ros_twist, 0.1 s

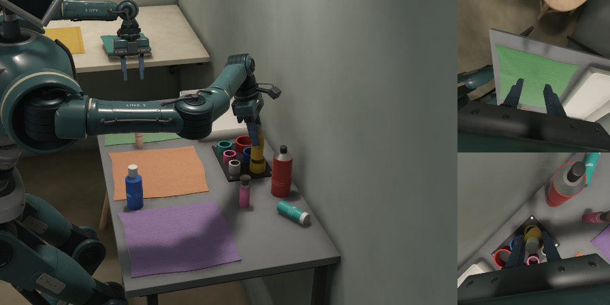R 603 -140 112, 19 -18 -97, -65 -76 1, 33. L 416 371 121, -5 -25 -97, 98 -17 -1, 42. Base. Camera -116 -1473 947, 37 78 -50, 91 -42 2

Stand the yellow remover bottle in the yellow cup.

right_twist: {linear: {x: 0.006, y: 0.006, z: -0.006}, angular: {x: 0.00, y: 0.00, z: 0.00}}
right_gripper: {position: 0.022}
left_twist: {linear: {x: 0.000, y: 0.000, z: 0.000}, angular: {x: 0.00, y: 0.00, z: 0.00}}
left_gripper: {position: 0.042}
cmd_vel: {linear: {x: 0.000, y: 0.000}, angular: {z: 0.00}}
